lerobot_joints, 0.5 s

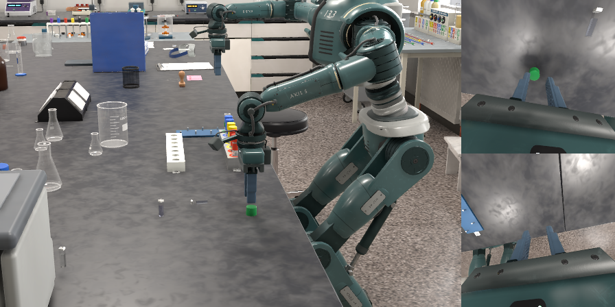R joints 101 83 -101 100 -89 90 -162, 399 -462 162, -1 0 -100, 0 -100 0, 33. L joints 89 80 -110 88 91 -70 8, 404 510 46, 0 -1 -100, 0 -100 1, 33. Torso joints 296. Base. Camera 601 2025 613, -10 -95 -29, -100 10 0
{"right_j1.pos": 100.9, "right_j2.pos": 82.6, "right_j3.pos": -101.3, "right_j4.pos": 100.4, "right_j5.pos": -88.7, "right_j6.pos": 89.7, "right_j7.pos": -162.2, "right_grip.pos": 30, "left_j1.pos": 89.4, "left_j2.pos": 80.0, "left_j3.pos": -109.6, "left_j4.pos": 88.0, "left_j5.pos": 91.4, "left_j6.pos": -69.6, "left_j7.pos": 7.7, "left_grip.pos": 30, "t1.pos": 296.3, "forward.pos": 0.0, "left.pos": 0.0, "turn_left.pos": 0.0}

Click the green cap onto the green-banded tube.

{"right_j1.pos": 101.1, "right_j2.pos": 82.6, "right_j3.pos": -101.2, "right_j4.pos": 100.4, "right_j5.pos": -88.6, "right_j6.pos": 90.0, "right_j7.pos": -162.2, "right_grip.pos": 30, "left_j1.pos": 90.2, "left_j2.pos": 79.8, "left_j3.pos": -111.0, "left_j4.pos": 86.7, "left_j5.pos": 91.7, "left_j6.pos": -69.1, "left_j7.pos": 6.7, "left_grip.pos": 30, "t1.pos": 295.4, "forward.pos": 0.0, "left.pos": 0.1, "turn_left.pos": 0.0}
